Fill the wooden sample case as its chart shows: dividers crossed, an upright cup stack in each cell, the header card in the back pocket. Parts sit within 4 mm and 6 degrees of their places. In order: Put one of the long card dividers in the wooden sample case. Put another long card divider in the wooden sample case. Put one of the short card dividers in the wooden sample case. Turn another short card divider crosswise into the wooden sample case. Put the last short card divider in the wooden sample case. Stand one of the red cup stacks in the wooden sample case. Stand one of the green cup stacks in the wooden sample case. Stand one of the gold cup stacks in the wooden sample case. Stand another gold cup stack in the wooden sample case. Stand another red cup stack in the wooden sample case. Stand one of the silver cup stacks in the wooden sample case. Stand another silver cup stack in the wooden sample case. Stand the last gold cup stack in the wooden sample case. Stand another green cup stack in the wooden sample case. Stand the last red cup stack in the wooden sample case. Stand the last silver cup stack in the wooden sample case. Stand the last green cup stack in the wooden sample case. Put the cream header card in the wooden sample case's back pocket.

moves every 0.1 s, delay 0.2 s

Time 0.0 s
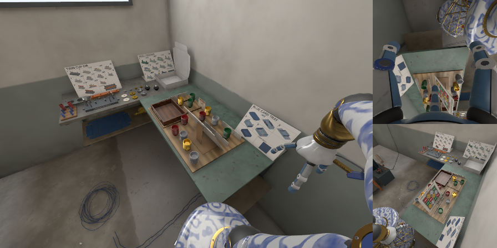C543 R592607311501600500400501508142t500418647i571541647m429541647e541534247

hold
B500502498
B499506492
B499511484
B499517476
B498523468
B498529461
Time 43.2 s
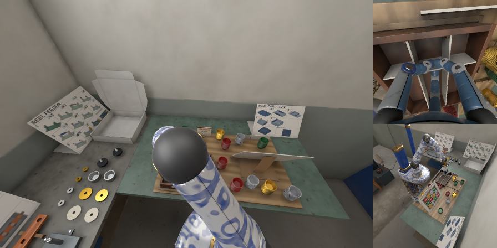C543 R484673349506598518564483575000t500493645i506501645m492505646e496550286

Rt500498499i501501499m499501499
Ri502502500m499501499
Ri503502500m499501499
Ri503502501m499500500
Ri503502501
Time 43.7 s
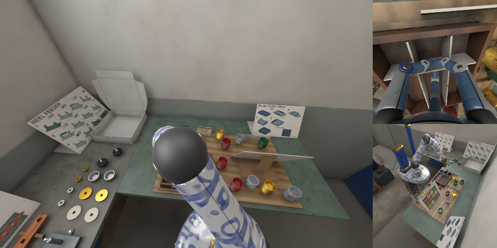C543 R484673349506598518564483575005t500489644i508502644m489507646e496550286

hold
R500499501i504502502
R500494501i504503502
R500487500
R502475500500499499500t500499501i502502501
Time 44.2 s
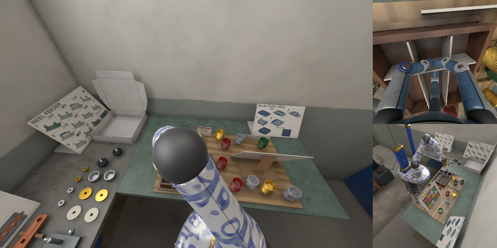C543 R484673349505598518564483575006t500489644i509503644m488507646e496550286

R505466502500498499500t500495501i503503500m497502500
R514468505499495499500t500493502i504504501m495502501
R524476510499492499500t500494501m496502500
R537488515499488498500
R548496519499483497500
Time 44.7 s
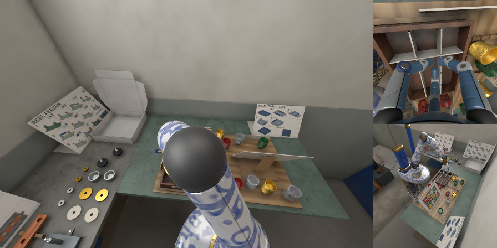C543 R486661350506598518561482577015t500485646i514507646m486508646e503544281

R558499523498480497500i501501500
R563499525498479497500
R565500526499478496500
R566500526500477496500
R566500527499477496500
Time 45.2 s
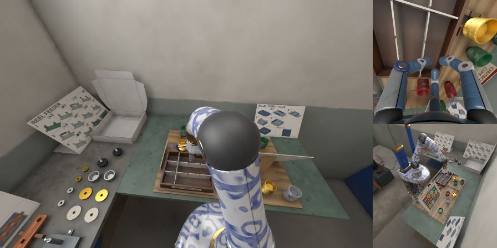C543 R512657360504598517534482592021t500482646i516509647m484509646e516542288

R566500527499477496500t500499501
R565500526499477496500e526510524
R566499526500477496500
R566499526500477496500
R565500526500477497500
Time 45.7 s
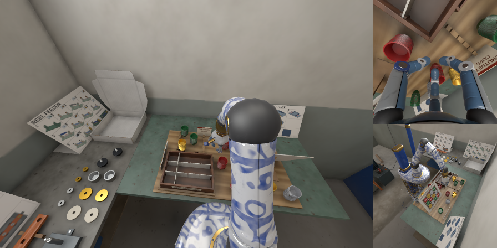C543 R546657374504598517493483598022t500481647i516510647m484509646e531545301

R565500526500477497500
R565500526500478496500
R565500526500477496500
R564500526500477496500
R564500526500478496500
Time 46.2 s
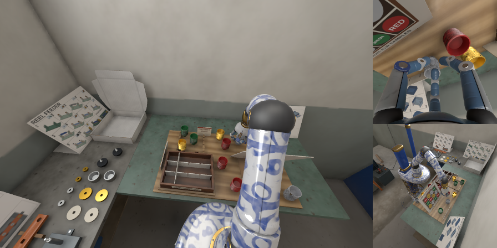C543 R580657388502599517454486588022t500481647i516510647m484509646e550554313

R561500525501479496500
R552500522501482497500
R541500518501485498500
R528500513501490498500
R517500508501494498500
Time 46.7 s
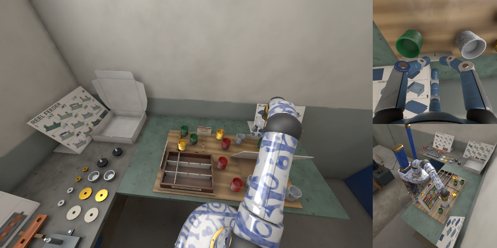C543 R612657401501599516424490564022t500481647i516510647m484509646e571574323

R507500504501497499500
R502500502
hold
hold
hold
